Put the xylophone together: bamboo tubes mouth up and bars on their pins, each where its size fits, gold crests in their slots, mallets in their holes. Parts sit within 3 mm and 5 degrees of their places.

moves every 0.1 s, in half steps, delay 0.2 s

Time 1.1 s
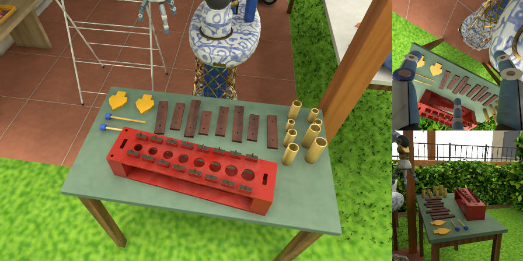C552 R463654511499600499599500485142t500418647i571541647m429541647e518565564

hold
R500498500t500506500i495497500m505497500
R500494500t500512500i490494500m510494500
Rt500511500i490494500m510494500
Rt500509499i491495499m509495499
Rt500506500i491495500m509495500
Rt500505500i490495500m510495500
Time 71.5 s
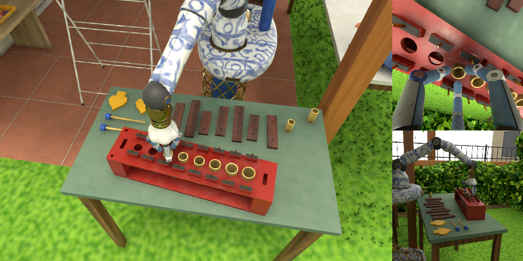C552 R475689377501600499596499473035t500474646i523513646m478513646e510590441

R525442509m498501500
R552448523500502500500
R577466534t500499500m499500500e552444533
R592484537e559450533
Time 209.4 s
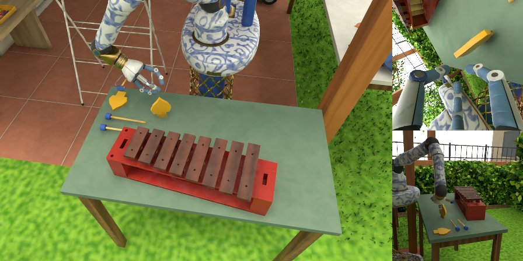C552 R460692454576563483482544588036t500474647i523513647m478513647e467591463

R509480475537494547500
R512490474528496551500
R514502474519500555500
R512518482509506557500
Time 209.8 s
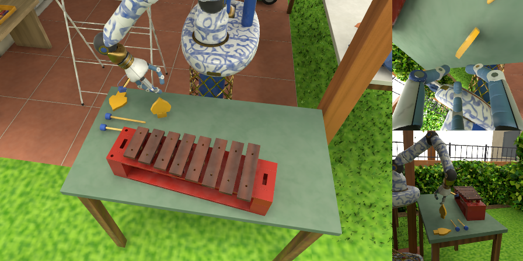C552 R461688449550586507469510595036t500474647i523513647m478513647e490581458

R510532490498508557500
R507536495492508549500
R504534499488508540500
R502528502488506526500
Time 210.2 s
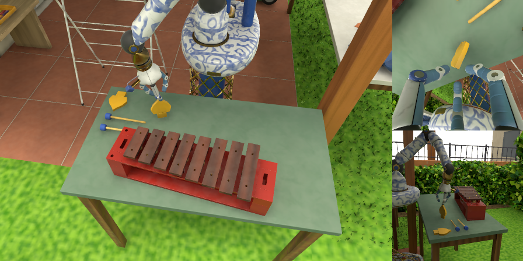C552 R462694445512599506474498596036t500474647i523513647m478513647e508574459

R501522504493502515500
hold
hold
hold
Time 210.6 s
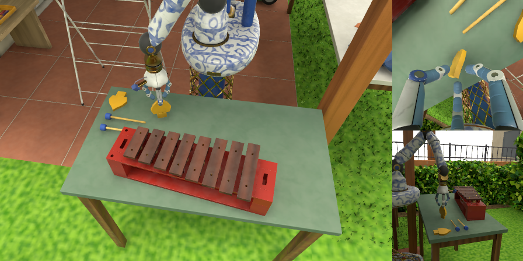C552 R462699445499600500476500597036t500474647i523513647m478513647e511573460

hold
hold
R500508500t500505500i495498500m504498500
R502516502500498500500t500504499i495497498m505497498
R502524502t500502500i498499500m502499500
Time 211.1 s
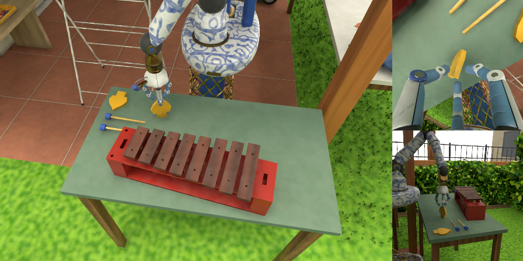C552 R462700445499600500476500597034t500475647i522513647m478513647e510573460

R500528502t500502499i497498499m503498499
R500526502t500507498i492495497m508495497
R500518502t500501500i499499500m501499500
R500508500t500505499i494497498m506497498
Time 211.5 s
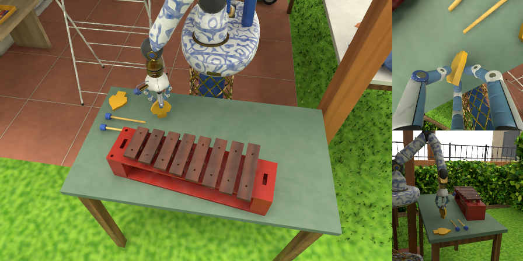C552 R462705446499600500475500597023t500480646i517510645m483510646e508576457

Rt500497501i503502502m496502502
R500500500
Ri504502502
hold
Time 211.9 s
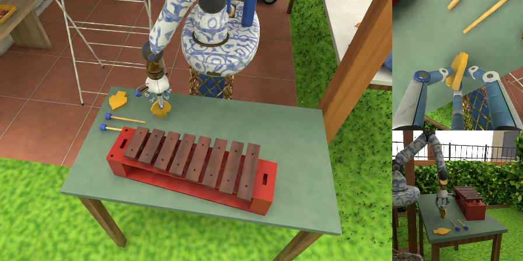C552 R462706446499600500475500597022t500480646i516509646m484509646e507576457

Rt500502500i498499500m502499500
Rt500504500i496497500m504498500
hold
Rt500504500i496497500m504498500
Rt500499500i495497500m504497500
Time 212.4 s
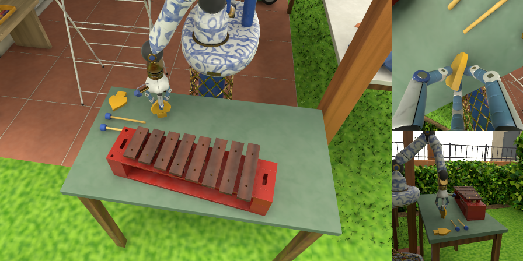C552 R462706446499600500475500597020t500482646i515509647m484509647e507576457

Rt500499500i500500499m504497500
Rm505497500
Ri502501500m505497500
Ri499500500m502499499
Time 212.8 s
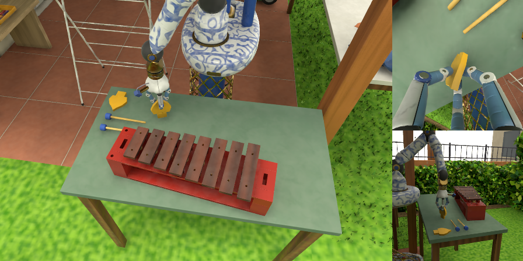C552 R462706446499600500475500597016t500481647i513507647m488507647e507576457

Rt500506497i493496497m506496495
Rt500511495i487492493m511492492
Rt500514494i485491491m513490491
Ri490493494
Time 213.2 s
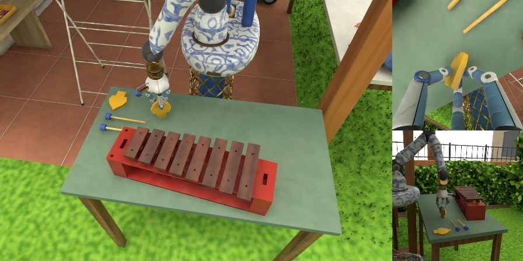C552 R462706446499600500475500597011t500482646i511507645m492506645e507576457

Ri491493494m511491492
Ri491493493
hold
hold
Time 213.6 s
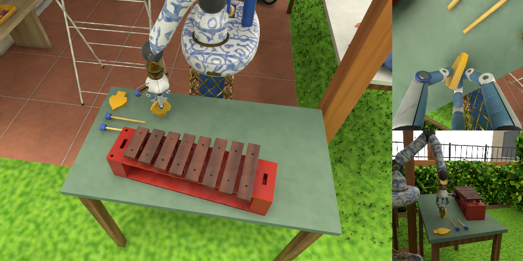C552 R462707446499600500475500597007t500483646i507506644m494506644e507576457

R500488500
R500474500500498500500
R499452494498490502500
R493434482499480504500
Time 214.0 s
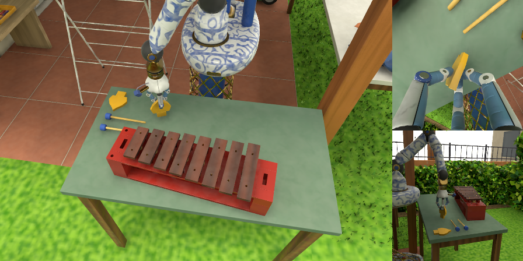C552 R462705446499600500475500597007t500483646i507506643m495506644e508575458

R485426462499470506500
R478426440500462508500
R471434424500458510500
R469444414500454512500
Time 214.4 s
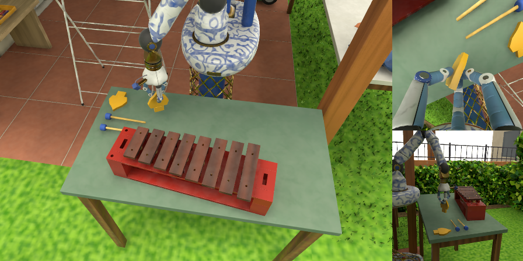C552 R460690440496600498458500591007t500483646i507506643m495506644e514569465

R468452410501452513500
R466456409501452513500e501522476
R466458407501452513500
R466460407501456513500
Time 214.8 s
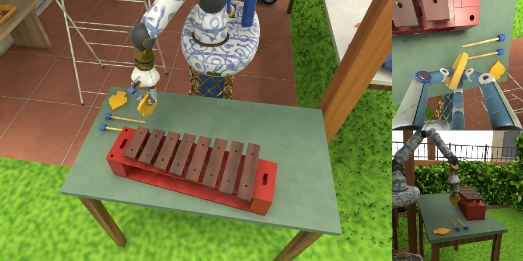C552 R453678421488599496430494571007t500483646i507506643m495506644e515571462

R466464407501460513500
R466472409502464511500
R471498423502470509500
R477526442500476508500
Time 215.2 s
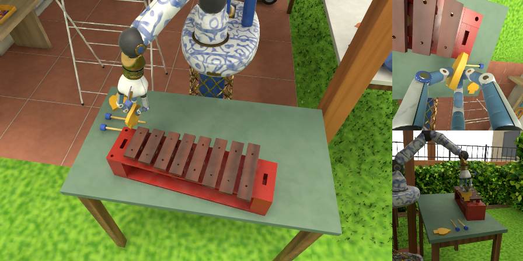C552 R445669400481598494412485544007t500483646i507506643m495506644e511579454

R488532467499486506500
R496526489497494504500
R500514500
R500506502
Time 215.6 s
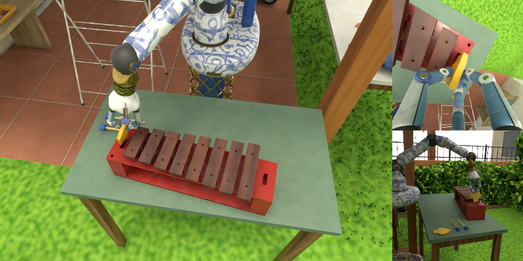C552 R441673389477597493407480530007t500483646i507506643m495506644e508585449

R500500500500500500500
hold
hold
R498500502
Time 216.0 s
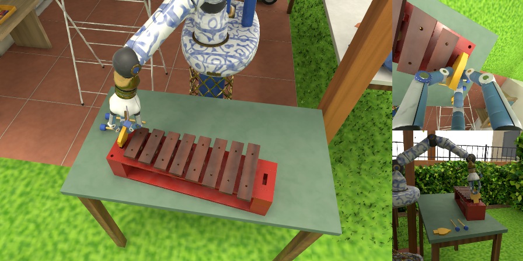C552 R441675389477597492407480530007t500483646i507506643m495506644e508585449

R497502504
R497506504500502500500
R500508502
R500508502
R502506502
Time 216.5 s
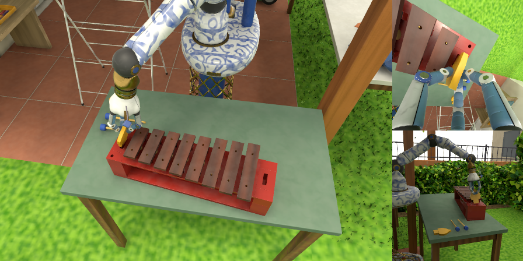C552 R440676390476597492407480531007t500483646i507506643m495506644e508586449

R504504503
R505502505
R499500506499498494500
R491500504499498485500
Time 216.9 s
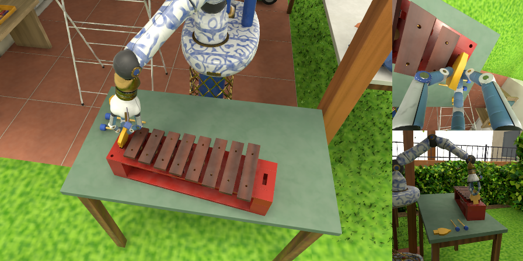C552 R441677390477597492407480531007t500483646i507506643m495506644e509585449

R482502498501498478500i491493494m511491492
R478506496504498472500
R477508493508498473500
R479512494507498475500
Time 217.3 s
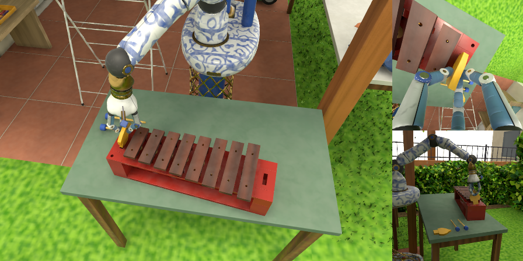C552 R439678391489599492405491529007t500483646i507506643m495506644e498588449

R485516495504500480500
R488520498503500486500
R494520499
R498518500
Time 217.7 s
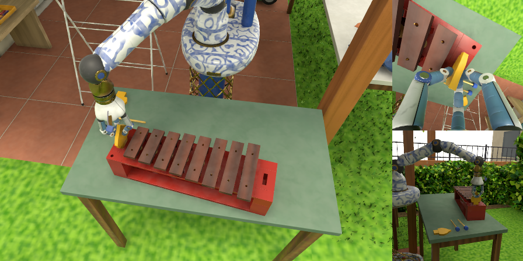C552 R435681390505600497404505528007t500483646i507506643m495506644e487598447

R500512500
R500508500
hold
hold
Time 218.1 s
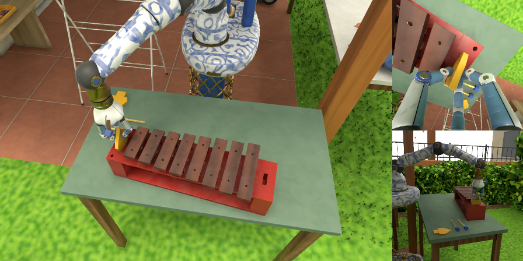C552 R435684389507600498404507528007t500483646i507506643m495506644e486600446

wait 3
R500502500t500506497i495496497m506495496
Rt500499500i499500500m501500500
Ri501500500m499500500
R500500500t500499500i502501500m498501500
R500498500t500498500
R500494500t500498500i502501500m497501500
R500486502t500491500i510505501m486507501
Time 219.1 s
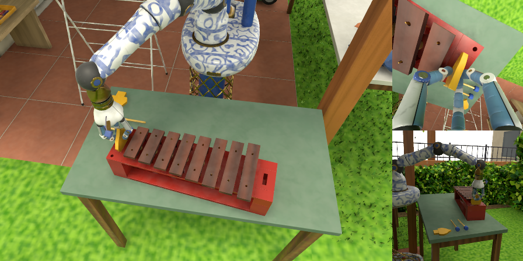C552 R435685389507600498404507528011t500480647i509507644m493507645e486600446

R498474502t500487500i516508502m481509501
R496454501t500483500i520510502m479510501
R494440507500502500500t500483500i520511502m480510501
R484456536502516500500t500482500i519510501m482510501
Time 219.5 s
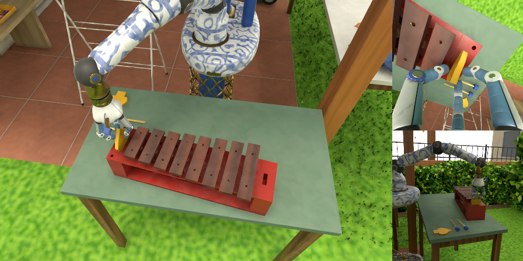C552 R434679390506600498404507528042t500467647i522514645m477515646e486597447

R476480567502532500500t500482500i519510501m482510501
R472508586504542501500t500482500i518510500m483509500
R470530598506550501500t500489500
R472540598506556501500t500496500e508480512
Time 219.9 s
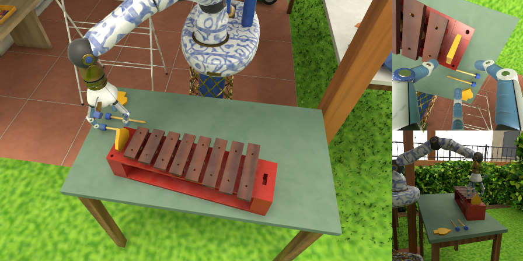C552 R430674403505600497412506548090t500445647i545526647m455526647e487588452

R472540598504560501500m497502500e505486507
R470538598505562503500
R470538596505562503500
R472540596504562501500
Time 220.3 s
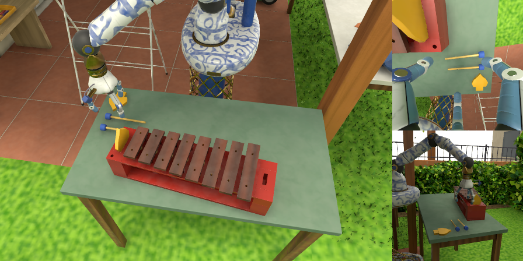C552 R423683424504600498442504582103t500440647i551530647m449530647e488585455

R472538596504562503500
R470542596505562503500
R470548594504560503500
R474558587502554502500
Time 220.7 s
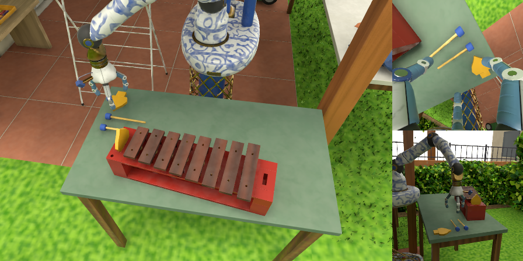C552 R416692446502600499487501599103t500440647i551530647m448530647e483586456

R478568577504550503500
R484574556504542503500
R489574534502532502500
R495556515500520502500
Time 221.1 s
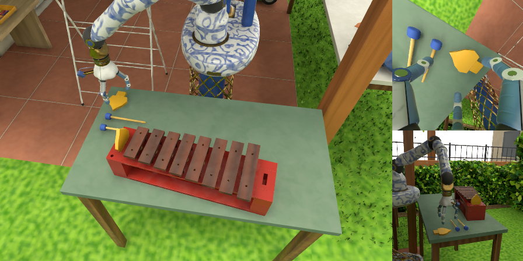C552 R411707462500600500525500597103t500440647i551530647m448530647e474593456

R499534506500510502500
R502514500
hold
hold
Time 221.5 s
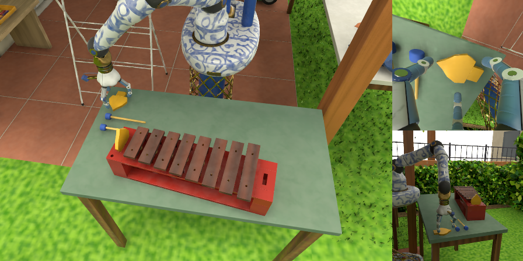C552 R411716464499600500535500594103t500440647i551530647m448530647e471598455

R500500500
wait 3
R500506500t500505500i496498500m504498500
R500514500
R502524502t500501500i499500500m500499500
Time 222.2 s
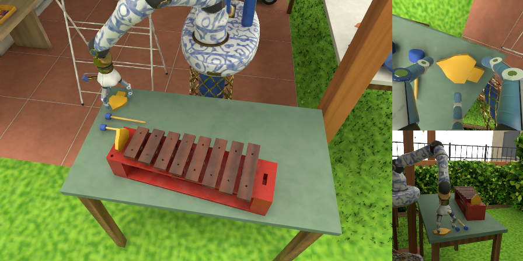C552 R411716464499600500535500594102t500441647i551530647m449530647e470599455

R502530502t500503500i496497500m504498500
R500524500t500499500i499499500m501499500
R500516500i497498500m503498500
R500508500t500505500i492495500m508495500
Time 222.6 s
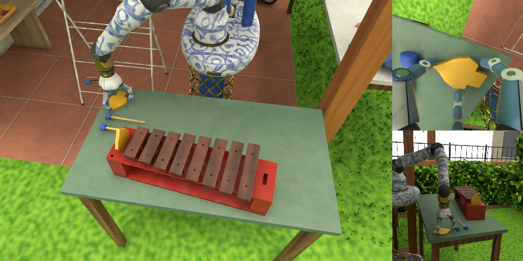C552 R411722465499600500535500594093t500445647i547527647m453528647e468602455

Rt500501500i498499500m502499500
Ri502501500m499501500
Rm497502500
Rt500502500i498499500m499500500
